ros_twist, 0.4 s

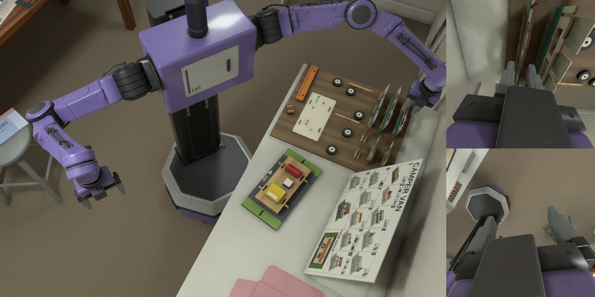R 330 -460 231, 0 0 -100, 0 -100 0, 94. L 461 644 91, -9 -6 -99, -82 -56 11, 24. Base. Camera 900 -333 1298, -45 21 -87, 46 89 -3

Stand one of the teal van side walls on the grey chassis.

right_twist: {linear: {x: 0.000, y: 0.000, z: 0.000}, angular: {x: 0.00, y: 0.00, z: 0.00}}
right_gripper: {position: 0.094}
left_twist: {linear: {x: 0.000, y: 0.000, z: -0.009}, angular: {x: 0.00, y: 0.00, z: 0.00}}
left_gripper: {position: 0.024}
cmd_vel: {linear: {x: 0.000, y: 0.000}, angular: {z: 0.000}}
